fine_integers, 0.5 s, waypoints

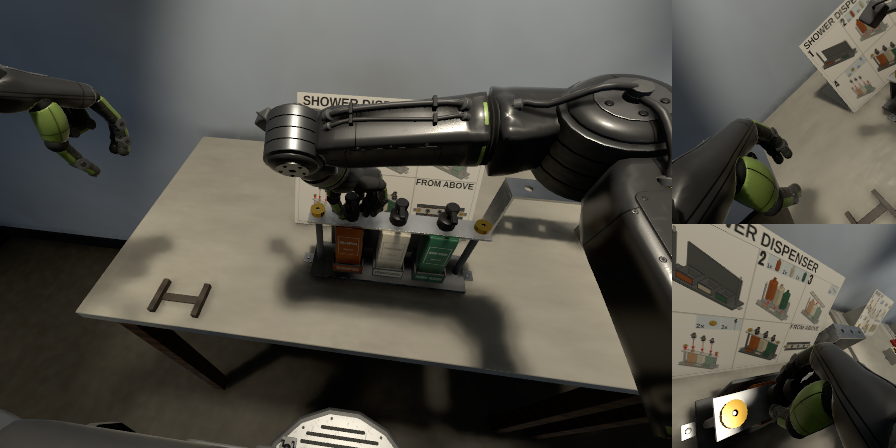R 462 31 180, 1 -1 -100, 73 -69 1, 23, tips 14 29 124, 22 67 125, 4 67 126, -12 61 121, -28 63 109. L 398 381 309, 0 -1 -100, -99 17 0, 33, tips 15 -23 125, 23 -71 125, 7 -71 125, -10 -40 66, -21 -39 59. Base. Head 7 50. Camera 98 14 569, 64 8 -77, 12 -99 0
46242,3150,17992,28765,12393,58,2317,1377,2866,12381,2199,6701,12519,408,6663,12596,-1245,6084,12136,-2776,6250,10893,39798,38127,30861,20204,-24030,107,3270,1533,-2325,12462,2326,-7054,12488,657,-7136,12496,-990,-4004,6600,-2092,-3941,5950,0,0,0,1216,8730

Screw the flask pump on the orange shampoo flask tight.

46263,2983,18106,30459,7411,-33,826,1905,5228,11589,2012,5342,12098,422,5671,12199,-1246,6078,12139,-2771,6246,10895,39822,37990,30892,20202,-24038,80,3278,1520,-2335,12462,2328,-7050,12490,659,-7140,12493,-996,-3994,6594,-2127,-3942,5887,-9,3,0,1214,8729
